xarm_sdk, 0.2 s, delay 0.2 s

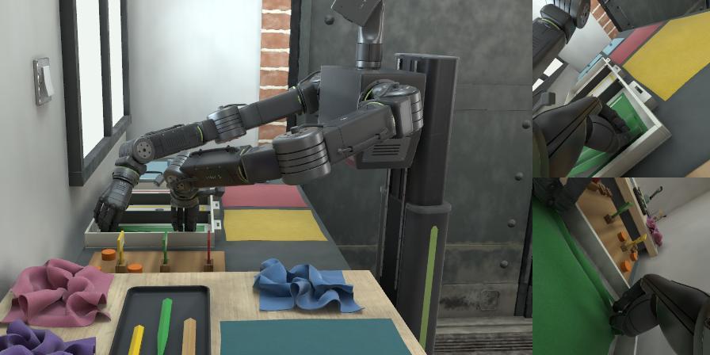R 688 -7 30, 34 -6 -94, 22 98 2, 0, tips 13 28 104, 21 38 104, 2 37 105, -10 38 102, -23 40 91. L 503 46 30, 0 -2 -100, 15 99 -2, 0, tips 13 -36 103, 18 -47 106, 4 -44 105, -11 -40 102, -23 -42 92. Base. Camera 681 1340 501, -26 -93 -25, -97 26 3
right.set_servo_cartesian([687.8, -6.9, 30.3, 178.8, 20.0, 166.9])
right.set_gripper_position(0)
right.move_thumb(13.3, 28.2, 103.9)
right.move_index(21.0, 37.7, 104.1)
right.move_middle(2.5, 37.2, 104.8)
right.move_ring(-10.2, 38.4, 102.4)
right.move_little(-23.1, 40.1, 91.2)
left.set_servo_cartesian([503.4, 46.2, 30.1, -179.0, 0.1, 171.3])
left.set_gripper_position(0)
left.move_thumb(12.5, -36.2, 103.3)
left.move_index(17.5, -47.2, 105.7)
left.move_middle(3.6, -44.4, 105.0)
left.move_ring(-10.8, -40.2, 102.4)
left.move_little(-23.4, -41.6, 91.9)
base.move(0.0, 0.0, 0.0)

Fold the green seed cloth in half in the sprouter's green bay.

right.set_servo_cartesian([688.6, -2.0, 30.1, 178.8, 20.0, 166.9])
right.set_gripper_position(187)
right.move_thumb(13.0, 21.8, 103.9)
right.move_index(18.3, 56.2, 105.4)
right.move_middle(2.7, 55.8, 105.4)
right.move_ring(-11.1, 55.9, 102.9)
right.move_little(-24.4, 59.2, 92.4)
left.set_servo_cartesian([502.6, 41.9, 32.9, -179.0, 0.0, 171.3])
left.set_gripper_position(141)
left.move_thumb(12.7, -25.1, 104.3)
left.move_index(17.9, -54.3, 105.2)
left.move_middle(3.4, -54.8, 105.1)
left.move_ring(-11.3, -54.3, 102.9)
left.move_little(-24.2, -56.5, 92.5)
base.move(0.0, 0.1, 0.0)
